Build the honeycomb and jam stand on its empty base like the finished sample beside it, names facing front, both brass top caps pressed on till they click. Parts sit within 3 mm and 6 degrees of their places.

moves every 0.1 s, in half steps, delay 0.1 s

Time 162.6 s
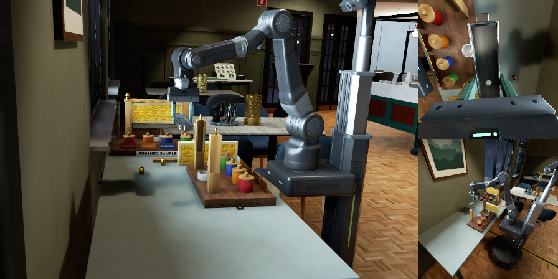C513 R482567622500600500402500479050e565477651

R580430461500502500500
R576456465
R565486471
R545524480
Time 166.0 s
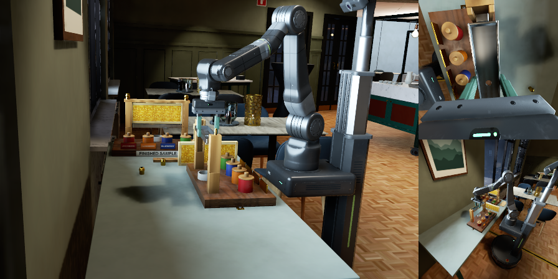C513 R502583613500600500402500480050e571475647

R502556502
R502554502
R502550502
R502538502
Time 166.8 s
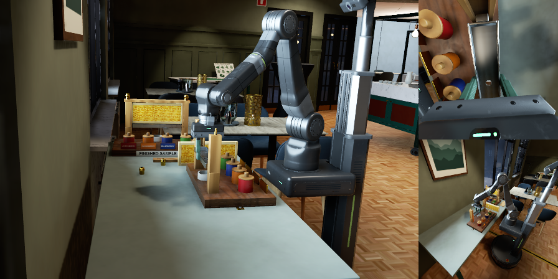C513 R502602613500600500402500480050e563480641

hold
hold
R502494502
R502474502500502500500
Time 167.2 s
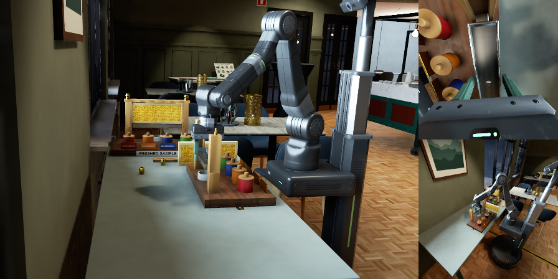C513 R502603613500600500402500480064e563480641

R504450506500506500478
R519434527500518500500
R538430552500530500500
R555446574500542500500
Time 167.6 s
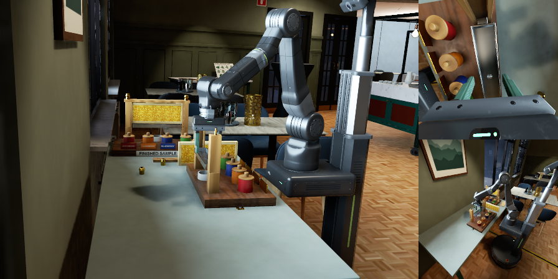C513 R503593615500600500401500487064e569476646

R566468591500552500500
R564484603500560498500
R557490609502564498500
R543492614502568498500
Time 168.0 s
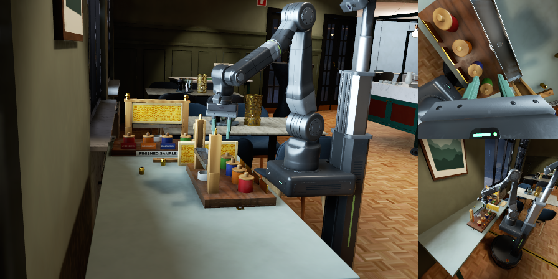C513 R517585638500600499405500531042e588469664

R527492619500570500500
R509492622502568500500
R495494622502566498500
R479496621502562498500
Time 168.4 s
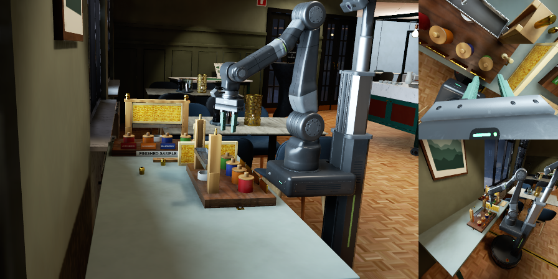C513 R522583661500600499429500570042e595468669

R469500619502558500500
R468518605502548500500
R472538587502538500500
R482546553502524500500
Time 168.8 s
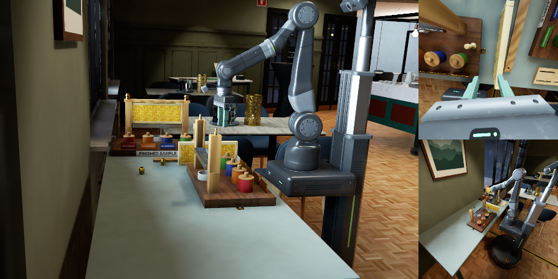C513 R516585688500600499468501595042e584469672

R493544524502514500500
R498528506
hold
hold
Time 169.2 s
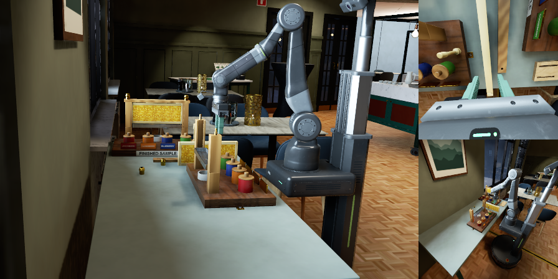C513 R514593693500600500478501597042e578471673

hold
hold
hold
R500500498
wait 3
R484512495
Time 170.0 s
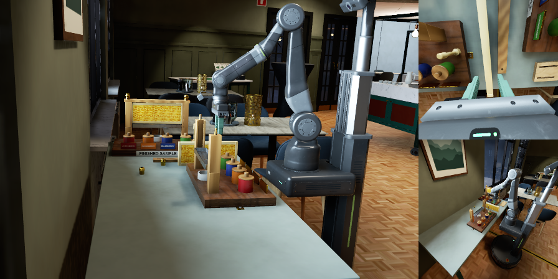C513 R514593693500600500477500597042e578471673

R466528491
R452542488
R450550488
R468550493
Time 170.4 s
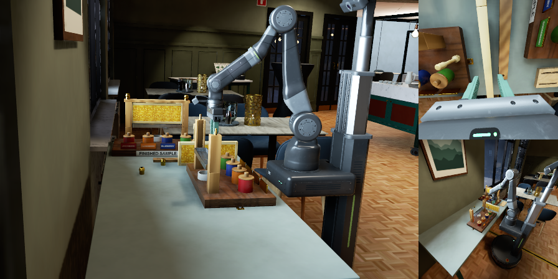C513 R506600691500600500477500597042e564475672

R490540498
R502522500
hold
hold
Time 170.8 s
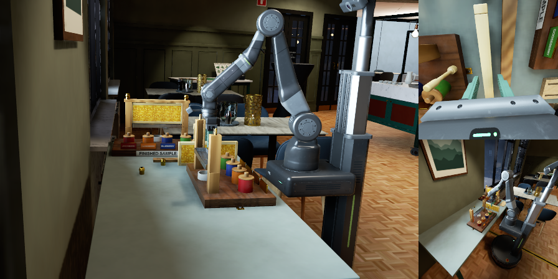C513 R503607690500600500477500597042e559477673

R502498498500500500468
hold
hold
hold
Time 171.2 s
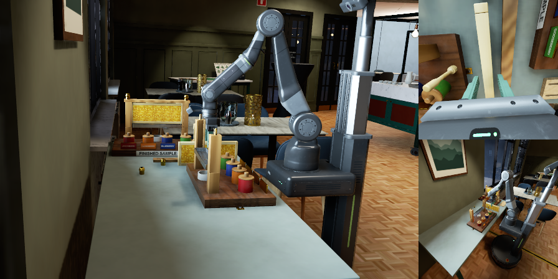C513 R503607690500600500477500597027e559477672

hold
hold
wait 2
R502476500500498500500
R502448500500494500500
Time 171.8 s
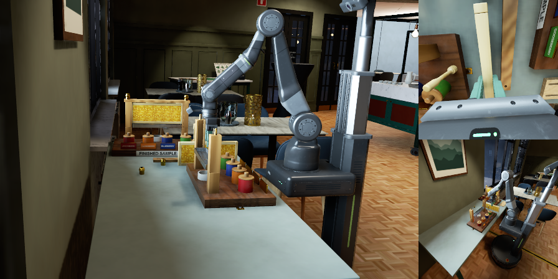C513 R503606690501600500477501597020e560476672

R500416500500488502500
R500390500500480502500
R502378500500472502500
R502378500500468500500
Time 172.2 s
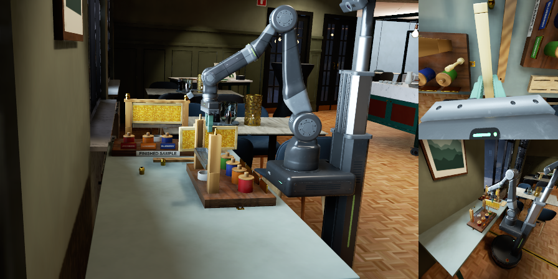C513 R503584690500600499462501593020e576471672

R500378500502466500500
R498378498500462502500
R500380494500458502500
R501382486500458502500
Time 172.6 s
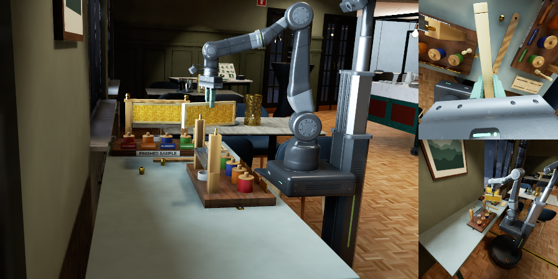C513 R503558689500600500437500578020e589469672

R500388464500456500500
R497400440500454500500
R496424416500454502500
R496446398500454502500
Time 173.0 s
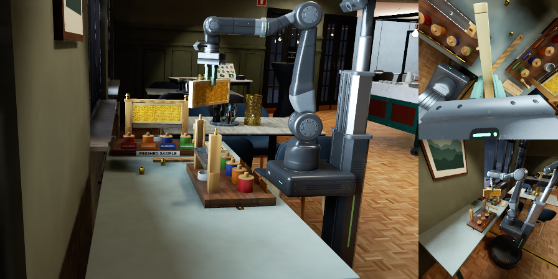C513 R503537677500600500414500552020e594468671

R497466386500456500500
R495484382498456500500
R495496380498456500500
R495500380498458500500
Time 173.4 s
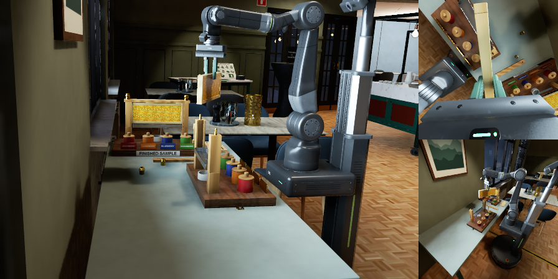C513 R502532652500600500402500520020e593468668

R495502380500462500500
R495504380500466500500
R497512386498468500500
R498524398498472500500
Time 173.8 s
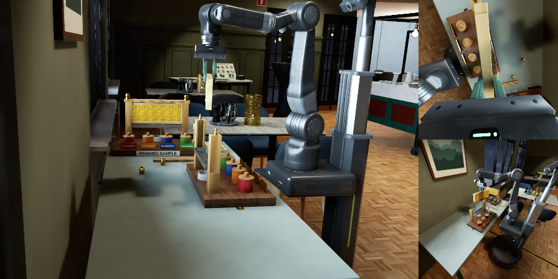C513 R501533629500600501400500495020e588469663

R499544430498480500500
R500560464500486500500
R501556488
R502542498
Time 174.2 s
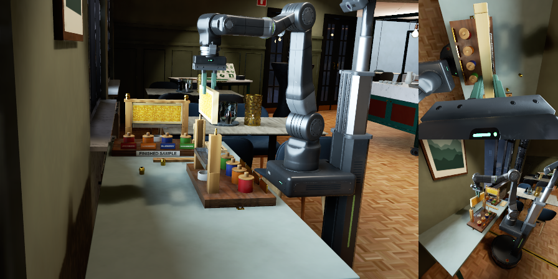C513 R501546615501600501402501481020e582471657

R502520502
hold
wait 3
R504496502
R504496504
